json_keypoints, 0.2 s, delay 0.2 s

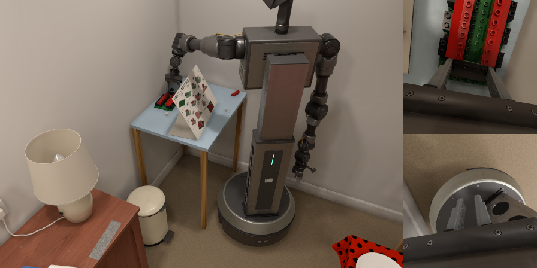R -72 -235 450, -16 0 -99, -89 43 14, 20. L 454 565 846, -34 16 -93, 41 91 0, 62. Base. Camera -1472 482 2042, 77 -5 -63, -6 -100 0
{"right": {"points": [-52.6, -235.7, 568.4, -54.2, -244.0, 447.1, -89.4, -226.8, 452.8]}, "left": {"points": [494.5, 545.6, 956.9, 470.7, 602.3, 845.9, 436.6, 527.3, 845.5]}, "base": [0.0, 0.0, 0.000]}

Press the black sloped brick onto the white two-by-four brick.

{"right": {"points": [-51.6, -234.6, 569.2, -53.5, -243.3, 447.9, -88.6, -226.1, 453.6]}, "left": {"points": [494.6, 545.7, 956.7, 472.8, 606.9, 845.7, 434.6, 522.9, 845.3]}, "base": [-0.1, 0.0, 0.000]}
